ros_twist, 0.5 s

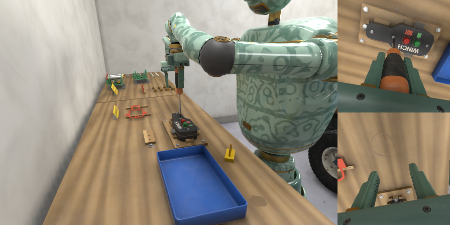R 400 -314 148, 0 0 -100, -100 -2 0, 50. L 426 -67 205, 0 1 -100, -4 100 1, 29. Base. Camera 611 670 375, -17 -92 -35, -98 20 -5

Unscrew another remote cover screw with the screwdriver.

right_twist: {linear: {x: 0.000, y: 0.000, z: 0.000}, angular: {x: 0.00, y: 0.00, z: 0.00}}
right_gripper: {position: 0.050}
left_twist: {linear: {x: 0.001, y: 0.000, z: 0.001}, angular: {x: 0.00, y: 0.03, z: -2.14}}
left_gripper: {position: 0.000}
cmd_vel: {linear: {x: 0.000, y: 0.000}, angular: {z: 0.000}}
